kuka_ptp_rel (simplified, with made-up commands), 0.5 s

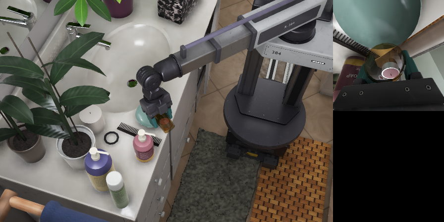R joints 42 118 118 18 -92 84, 557 -378 56, 18 25 -95, -82 58 0, 53. Torso joints 541. Base. Camera 1242 -103 1257, -51 -19 -84, -31 95 -2

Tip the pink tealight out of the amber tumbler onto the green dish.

PTP_REL {A1 4.02, A2 3.2, A3 3.1, A4 14.15, A5 -3.60, A6 -2.71}
GRIP(45.3)
